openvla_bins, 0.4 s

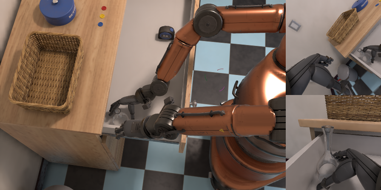R -83 92 1394, -25 87 41, -92 -35 18, 81, tips 13 -10 103, 18 89 104, 3 90 105, -11 90 102. L -23 117 1082, 4 38 92, 99 11 -9, 81, tips 13 10 103, 18 -89 104, 3 -89 105, -11 -90 102. Camera 1361, -4 -38 -92

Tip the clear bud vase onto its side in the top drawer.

125 136 129 128 128 128 255 128 128 128 128 128 128 128 128 128 128 128 128 128 128 128 128 128 128 255 128 128 128 128 128 128 128 128 128 128 128 128
